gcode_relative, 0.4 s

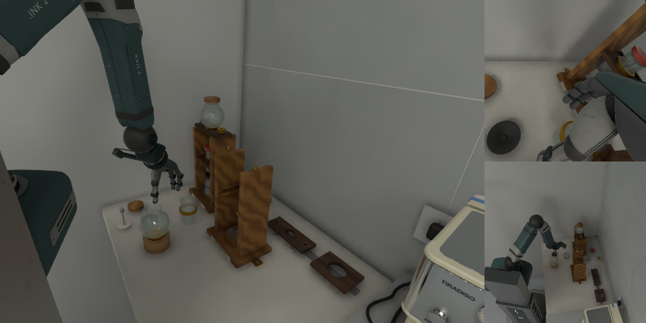R 424 -245 109, -3 7 -100, 77 -63 -7, 80, tips 15 0 124, 21 94 125, 4 95 125. Base. Camera -312 -253 540, 87 -28 -41, -29 -96 4

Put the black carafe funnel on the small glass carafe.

G91 G1 X2.8 Y37.7 Z-34.2 A-7.6 B0.3 C13.6 S79.7
